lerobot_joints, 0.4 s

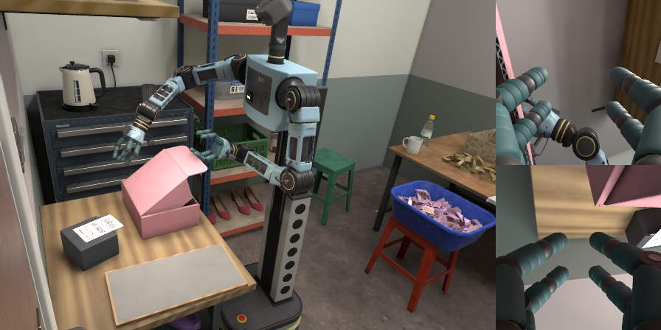R joints 67 43 -87 92 50 -42 -43, 614 -131 171, 59 30 -75, -30 94 14, 19, tips 18 -17 131, 19 18 131, -19 18 131, -19 -18 131. L joints 2 19 -78 107 -105 -85 -87, 355 19 271, 93 9 36, -36 -3 93, 54, tips 19 35 131, 19 -35 131, -19 -35 131, -19 35 131. Torso joints 910. Base. Camera 769 1182 823, -43 -78 -45, -90 43 9
{"right_j1.pos": 67.5, "right_j2.pos": 43.4, "right_j3.pos": -87.1, "right_j4.pos": 91.9, "right_j5.pos": 50.2, "right_j6.pos": -41.5, "right_j7.pos": -42.9, "right_grip.pos": 17, "right_thumb_x.pos": 18.5, "right_thumb_y.pos": -17.3, "right_thumb_z.pos": 130.8, "right_index_x.pos": 18.6, "right_index_y.pos": 17.7, "right_index_z.pos": 130.9, "right_middle_x.pos": -18.6, "right_middle_y.pos": 18.0, "right_middle_z.pos": 131.3, "right_ring_x.pos": -18.6, "right_ring_y.pos": -17.7, "right_ring_z.pos": 131.0, "left_j1.pos": 1.9, "left_j2.pos": 18.8, "left_j3.pos": -77.9, "left_j4.pos": 107.4, "left_j5.pos": -105.5, "left_j6.pos": -84.6, "left_j7.pos": -87.0, "left_grip.pos": 48, "left_thumb_x.pos": 18.8, "left_thumb_y.pos": 35.2, "left_thumb_z.pos": 131.4, "left_index_x.pos": 18.6, "left_index_y.pos": -34.9, "left_index_z.pos": 130.8, "left_middle_x.pos": -18.6, "left_middle_y.pos": -35.0, "left_middle_z.pos": 131.5, "left_ring_x.pos": -18.6, "left_ring_y.pos": 35.3, "left_ring_z.pos": 131.0, "t1.pos": 910.2, "forward.pos": 0.0, "left.pos": 0.0, "turn_left.pos": 0.0}

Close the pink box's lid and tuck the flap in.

{"right_j1.pos": 68.9, "right_j2.pos": 16.3, "right_j3.pos": -84.5, "right_j4.pos": 53.6, "right_j5.pos": 91.0, "right_j6.pos": -45.9, "right_j7.pos": -102.7, "right_grip.pos": 17, "right_thumb_x.pos": 18.5, "right_thumb_y.pos": -17.3, "right_thumb_z.pos": 130.8, "right_index_x.pos": 18.6, "right_index_y.pos": 18.2, "right_index_z.pos": 131.0, "right_middle_x.pos": -18.6, "right_middle_y.pos": 18.8, "right_middle_z.pos": 131.4, "right_ring_x.pos": -18.6, "right_ring_y.pos": -17.7, "right_ring_z.pos": 131.1, "left_j1.pos": 2.1, "left_j2.pos": 18.9, "left_j3.pos": -77.9, "left_j4.pos": 107.2, "left_j5.pos": -105.7, "left_j6.pos": -84.6, "left_j7.pos": -86.9, "left_grip.pos": 48, "left_thumb_x.pos": 18.8, "left_thumb_y.pos": 35.1, "left_thumb_z.pos": 131.5, "left_index_x.pos": 18.6, "left_index_y.pos": -35.1, "left_index_z.pos": 131.8, "left_middle_x.pos": -18.6, "left_middle_y.pos": -36.3, "left_middle_z.pos": 131.8, "left_ring_x.pos": -18.6, "left_ring_y.pos": 35.9, "left_ring_z.pos": 131.5, "t1.pos": 910.2, "forward.pos": 0.0, "left.pos": 0.0, "turn_left.pos": 0.0}
